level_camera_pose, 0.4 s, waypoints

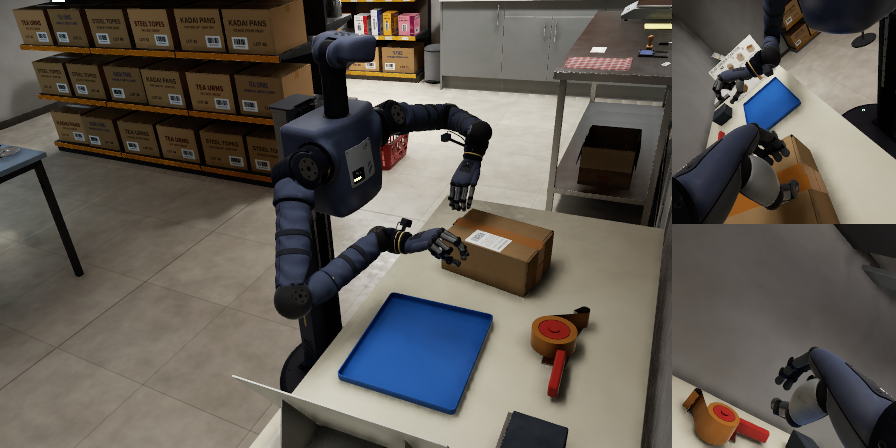R 243 809 1200, 74 52 -43, 42 -86 -30, 18, tips 16 30 124, 24 63 126, 6 63 125, -10 40 66, -21 39 60. L 306 835 1544, -3 100 2, 53 0 85, 35, tips 15 -22 124, 21 -72 125, 4 -72 125, -13 -73 122, -27 -74 109. Base. Camera 1786, -4 49 87, 100 9 0
R561702550574552457542414470018t500500500i500500500m500500500r500500500l500500500 L577709636497600502553500585035t500500500i500500500m500500500r500500500l500500500 B500500500

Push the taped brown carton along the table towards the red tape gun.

R561702550574552457543414470018m500499499 L564719652492600506564500577035
